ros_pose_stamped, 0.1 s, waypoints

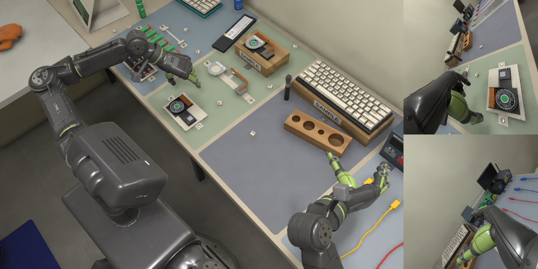R 456 -275 286, 76 60 -24, 56 -80 -24, 96, tips 15 -12 123, 21 106 124, 4 106 125, -13 107 122, -28 104 102. L 445 329 75, 19 3 -98, -51 86 -7, 51, tips 15 -2 125, 15 -93 126, 6 -43 74, -10 -40 66, -21 -39 60. Base. Camera 3 -397 1067, 29 46 -84, 73 -68 -12
right_pose: {position: {x: 0.4556, y: -0.2755, z: 0.2860}, orientation: {x: -0.769, y: -0.164, z: -0.554, w: 0.273}}
right_gripper: {position: 0.0960}
right_thumb: {thumb_x: 0.0149, thumb_y: -0.0120, thumb_z: 0.1231}
right_index: {index_x: 0.0211, index_y: 0.1057, index_z: 0.1242}
right_middle: {middle_x: 0.0039, middle_y: 0.1063, middle_z: 0.1253}
right_ring: {ring_x: -0.0126, ring_y: 0.1067, ring_z: 0.1216}
right_little: {little_x: -0.0282, little_y: 0.1044, little_z: 0.1022}
left_pose: {position: {x: 0.4450, y: 0.3286, z: 0.0748}, orientation: {x: -0.265, y: 0.960, z: -0.009, w: 0.095}}
left_gripper: {position: 0.0513}
left_thumb: {thumb_x: 0.0151, thumb_y: -0.0017, thumb_z: 0.1246}
left_index: {index_x: 0.0152, index_y: -0.0926, index_z: 0.1256}
left_middle: {middle_x: 0.0060, middle_y: -0.0434, middle_z: 0.0742}
left_ring: {ring_x: -0.0103, ring_y: -0.0399, ring_z: 0.0664}
left_little: {little_x: -0.0212, little_y: -0.0390, little_z: 0.0597}
base: {forward: 0.0000, left: 0.0000, turn_left: 0.000}

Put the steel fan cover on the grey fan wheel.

right_pose: {position: {x: 0.4559, y: -0.2757, z: 0.2859}, orientation: {x: -0.769, y: -0.164, z: -0.554, w: 0.273}}
left_pose: {position: {x: 0.5210, y: 0.3365, z: 0.0766}, orientation: {x: -0.105, y: 0.985, z: -0.004, w: 0.137}}
left_gripper: {position: 0.0472}
left_thumb: {thumb_x: 0.0151, thumb_y: -0.0037, thumb_z: 0.1247}
left_index: {index_x: 0.0152, index_y: -0.0904, index_z: 0.1256}
left_middle: {middle_x: 0.0060, middle_y: -0.0434, middle_z: 0.0743}
left_ring: {ring_x: -0.0104, ring_y: -0.0408, ring_z: 0.0655}
left_little: {little_x: -0.0209, little_y: -0.0390, little_z: 0.0596}
base: {forward: -0.0001, left: 0.0007, turn_left: 0.000}
